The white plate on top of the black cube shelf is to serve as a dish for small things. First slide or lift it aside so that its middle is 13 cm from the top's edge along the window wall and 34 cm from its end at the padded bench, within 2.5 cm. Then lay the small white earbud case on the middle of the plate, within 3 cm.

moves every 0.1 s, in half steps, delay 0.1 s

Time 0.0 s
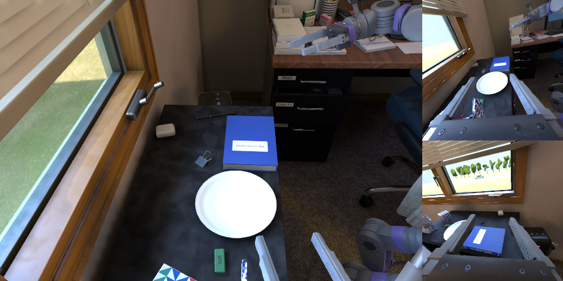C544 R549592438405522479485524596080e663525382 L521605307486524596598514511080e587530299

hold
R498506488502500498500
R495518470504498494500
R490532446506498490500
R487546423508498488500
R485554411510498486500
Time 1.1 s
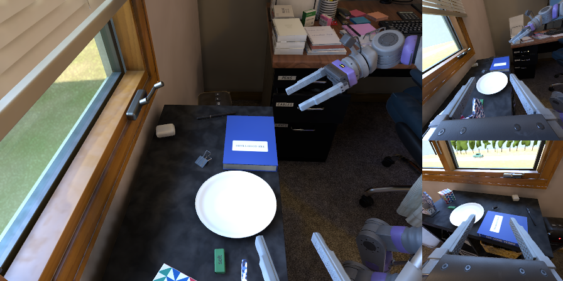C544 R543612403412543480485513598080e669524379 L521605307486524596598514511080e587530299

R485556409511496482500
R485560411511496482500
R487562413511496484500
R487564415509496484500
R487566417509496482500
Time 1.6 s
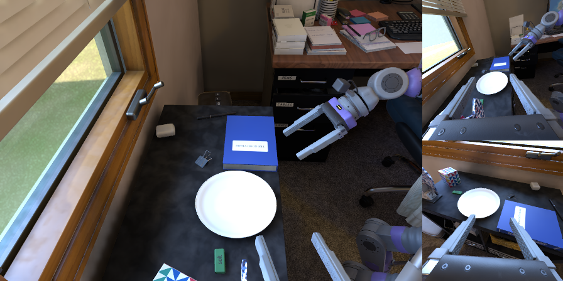C544 R539629378419557483483506598080e662526382 L521605307486524596598514511080e587530299

R487566421511496482500
R490556436508498486500
R494542454506498490500
R497524474504498494500
R500510490
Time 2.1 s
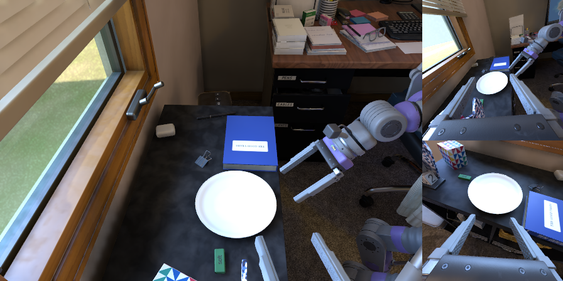C544 R536644361427567486481500598080e646530381 L521605307486524596598514511080e587530299

hold
R500500500
hold
R492510502
R482526501
R472534503500502500500
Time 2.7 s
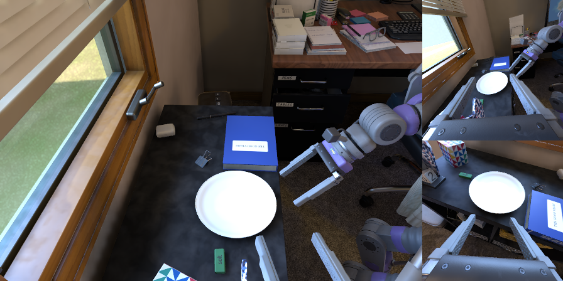C544 R536645360428568486481500598080e643531380 L521605307486523596598514511080e587530299

R464536505
R458526505500502500500
R456510504
R450502506500500502500
R440502506
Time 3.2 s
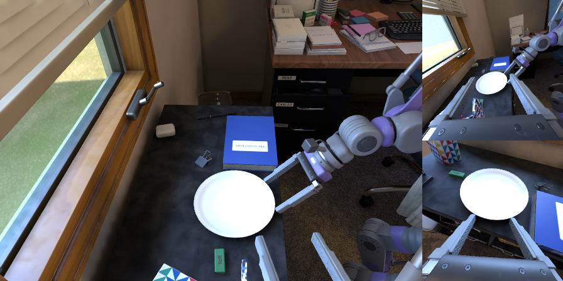C544 R526652361427567487483500598080e631536380 L521605307486524596598514511080e587530299

R432502508500500502500
R432502508500500502500
R432502508500500502500
R430502508500500502500
R430502508500502504500
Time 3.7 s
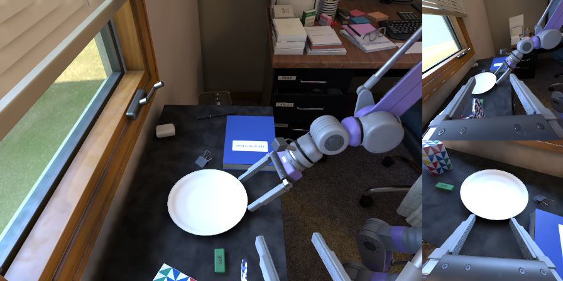C544 R508652363426566487482500598080e623542380 L521605307486523596598514511080e587530299

R432502508
R440502506500500502500
R450502506
R466502505
hold
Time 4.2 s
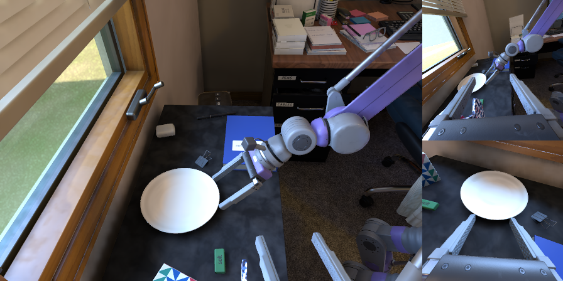C544 R492652365424564486482500598080e615549380 L521605307486523596598514511080e587530299

hold
R502500500
R514490502500500500500
R524474509
R517450525500500502500
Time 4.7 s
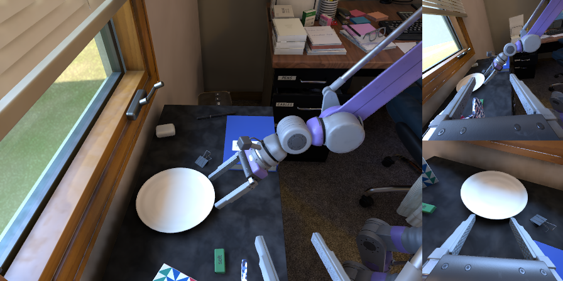C544 R491651366424564486482500598080e615549380 L520605307486523596598514511080e587530299

R501436540
R476452561500500502500
R457478577500498504500
R449492584
R447496584498500504500
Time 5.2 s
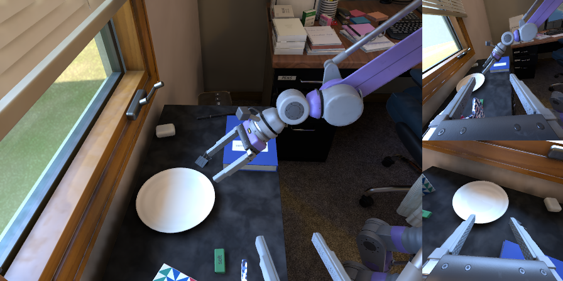C544 R488640379423562486482500598080e620545384 L521605307486523596598514511080e587530299

R449498584
R449498584500500502500
R447498584500500502500
R449502584500500504500
R449506584
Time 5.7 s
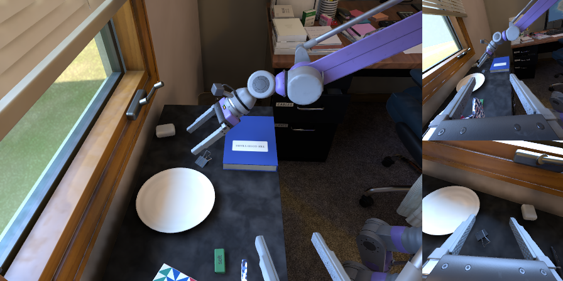C544 R474639402422561485481500598080e612555393 L521605307486523596598514511080e587530299

R449510582500500504500
R451514578
R455516574500498502500
R466516559
R477512537500500502500
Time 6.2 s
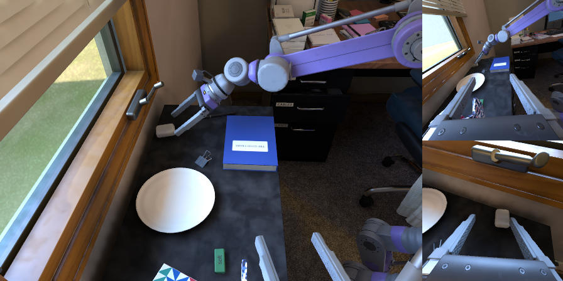C544 R460642425421559484480500598080e603573402 L521605307486524596598514511080e587530299

R489506518
hold
R500500500
hold
R498502500
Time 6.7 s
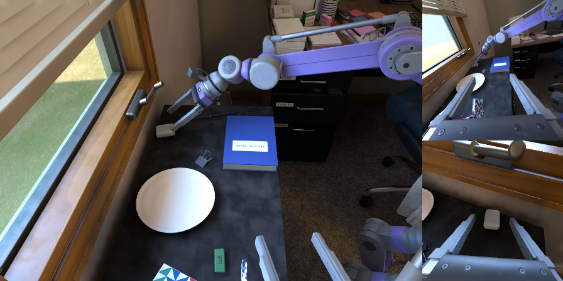C544 R457644430420558484480500598080e601580404 L521605307486523596598514511080e587530299

R492512498
R484522495
R478530495
R476532497
R480530497
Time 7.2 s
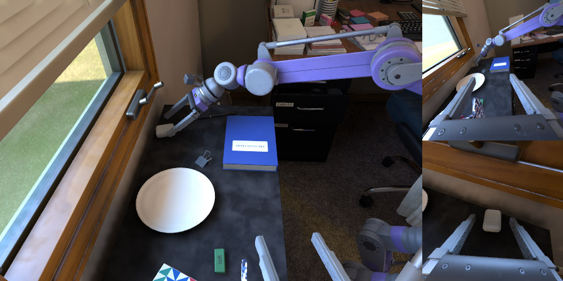C544 R453649429421558484480500598080e598587404 L521605307486523596598514511080e587530299

R484524497
R490514498
hold
hold
R500500502500502500460
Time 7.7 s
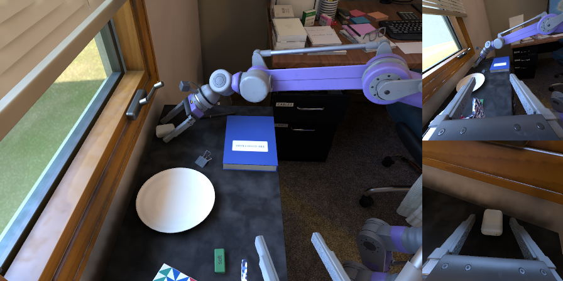C544 R450653428420558484480500598080e596596403 L521605307486523596598514511080e587530299

R500500502
hold
hold
hold
hold
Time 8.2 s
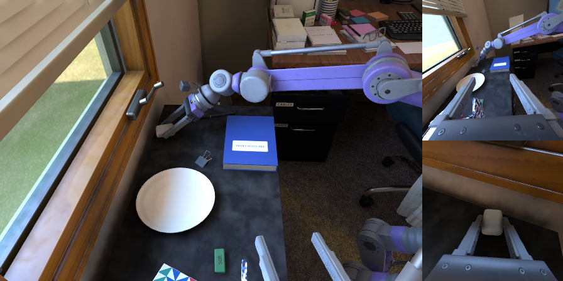C544 R450653429420558484481500598045e596596403 L521605307486523596598514511080e587530299

hold
R500500500500500500495
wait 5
R500486500
R500470498
R502456488
R505450478
R503462474
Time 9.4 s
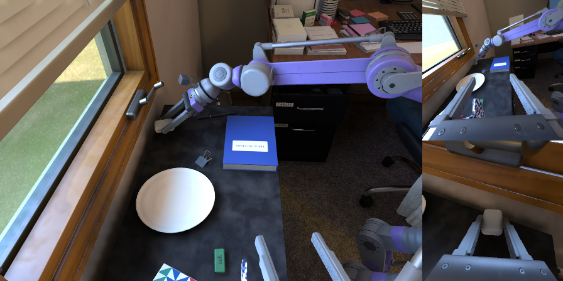C544 R451646427420559484481500598045e597592403 L521605307486523596598514511080e587530299

R503478476
R502490488
hold
R500500500
hold
R500500496
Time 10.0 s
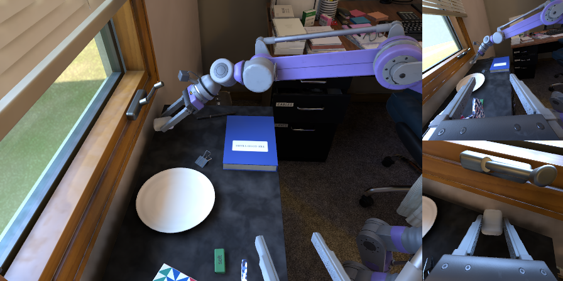C544 R451642423420558484481500598045e598584401 L521605307486523596598514511080e587530299

R505500480
R509500458
R514498430
R519498409
R522500401
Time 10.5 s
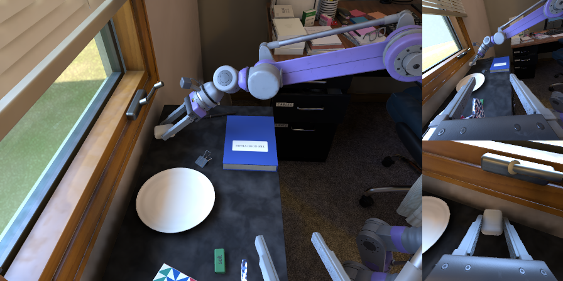C544 R454641412420558485481500598045e599577397 L521605307486523596598514511080e587530299

R522500399
R522500399
R522500399
R522500399
R522502401
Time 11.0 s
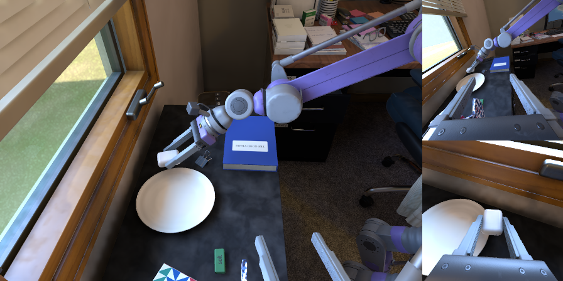C544 R460642383420558485481500598045e603565386 L521605307486523596598514511080e587530299

R519510411
R517518423
R512528446500498500500
R505536468
R503536484
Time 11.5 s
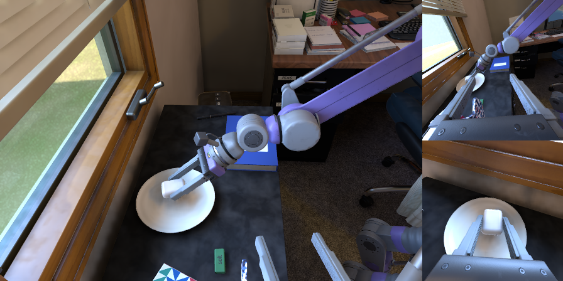C544 R464647363420558484481500598045e604562378 L521605307486523596598514511080e587530299

R502528490
R500516496
hold
hold
R500500502500500500535
hold
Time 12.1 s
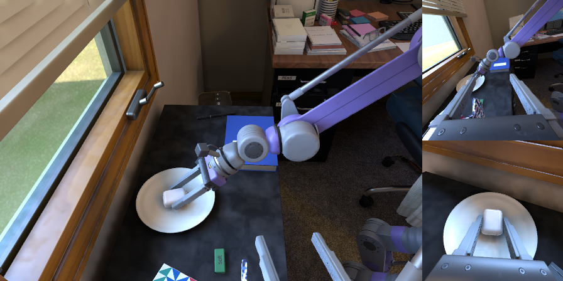C544 R464652361420558484480500598045e602565377 L521605307486523596598514511080e587530299

R500500500
hold
hold
hold
R502498500
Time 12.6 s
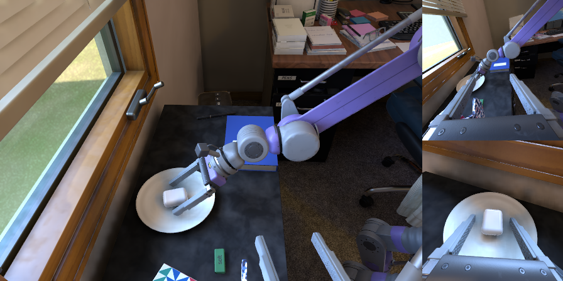C544 R464652361420558484480500598080e602565377 L521605307486523596598514511080e587530299

R512486502
R524472505
R538454507
R548440510
R554434510
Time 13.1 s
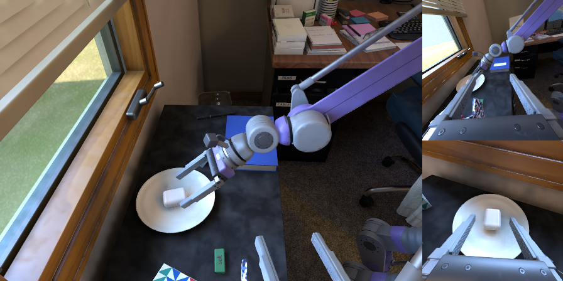C544 R471644362420558484480500598080e607558378 L521605307486523596598514511080e587530299

R552436510
R540452507
R524468505
R512484502
hold
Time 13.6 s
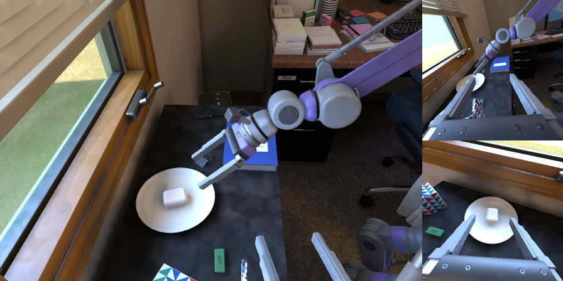C544 R481630364420558484480500598080e620545380 L521605307486523596598514511080e587530298

hold
hold
hold
hold
hold
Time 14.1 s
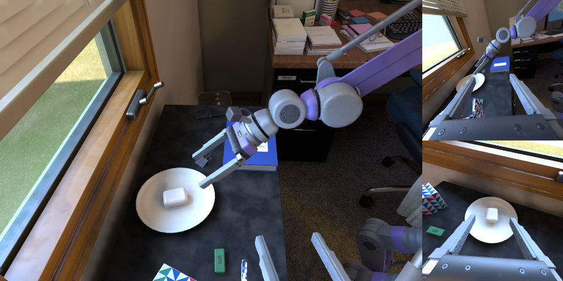C544 R482630365420558484480500598080e620544380 L521605307486523596598514511080e587530299

hold
hold
hold
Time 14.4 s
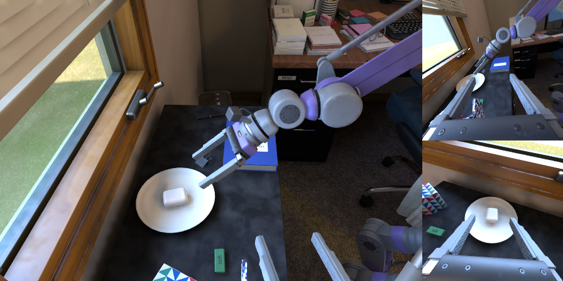C544 R482630364420558484480500598080e620544380 L521605307486523596598514511080e587530299

hold
hold
hold
hold
hold
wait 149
done
